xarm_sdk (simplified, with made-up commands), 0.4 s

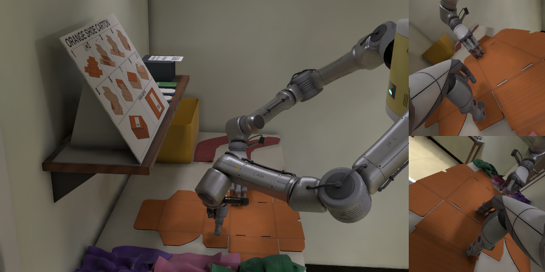R 551 -187 17, 0 0 -100, 7 100 0, 96, tips 10 -2 135, 25 105 136, 6 114 134, -11 109 131. L 630 59 33, -1 -10 -99, 7 99 -10, 35, tips 14 -15 126, 16 -87 127, 7 -47 80, -10 -44 71. Base. Camera 673 1338 803, 0 -94 -35, -100 -1 1
right.set_servo_cartesian([550.5, -186.7, 17.3, 179.8, 0.1, 176.2])
right.set_gripper_position(783)
right.move_thumb(9.9, -2.0, 134.6)
right.move_index(24.7, 105.4, 135.7)
right.move_middle(6.4, 114.1, 134.3)
right.move_ring(-11.3, 109.4, 131.3)
left.set_servo_cartesian([629.7, 59.3, 33.4, -174.0, 0.0, 176.1])
left.set_gripper_position(291)
left.move_thumb(13.5, -15.3, 126.1)
left.move_index(16.2, -86.6, 127.4)
left.move_middle(6.9, -47.2, 79.8)
left.move_ring(-10.5, -43.5, 71.3)
base.move(0.0, 0.0, 0.0)

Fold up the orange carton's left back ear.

right.set_servo_cartesian([548.5, -186.8, 20.6, 180.1, -0.2, 176.1])
right.set_gripper_position(800)
right.move_thumb(8.9, -6.2, 133.4)
right.move_index(24.8, 108.6, 135.6)
right.move_middle(6.4, 108.8, 135.1)
right.move_ring(-11.4, 109.7, 131.3)
left.set_servo_cartesian([624.7, 101.0, 15.7, -174.0, -0.1, 176.3])
left.set_gripper_position(294)
left.move_thumb(13.4, -14.8, 125.6)
left.move_middle(6.9, -47.2, 79.9)
left.move_ring(-10.4, -43.5, 71.4)
base.move(0.1, 0.1, 0.0)
